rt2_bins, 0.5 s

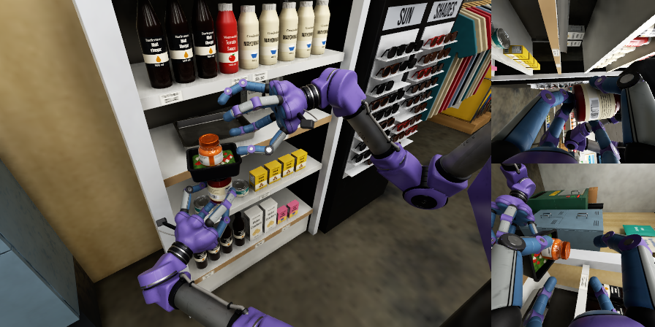R 596 -126 1171, 74 62 -24, 59 -43 68, 112, tips 0 -66 179, 65 0 179, 0 65 179, -65 0 178. L 640 -98 935, 0 -99 14, 71 10 70, 46, tips 0 56 178, 10 0 177, -1 -11 177, -56 -2 178. Camera 317 336 1446, 38 -71 -59, -89 -46 -2

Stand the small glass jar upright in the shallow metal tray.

0 145 139 123 128 128 128 109 128 128 128 128 128 128 128 128 128 128 128 128 128 128 128 128 128 128 213 128 128 128 128 128 128 128 128 128 128 128 128
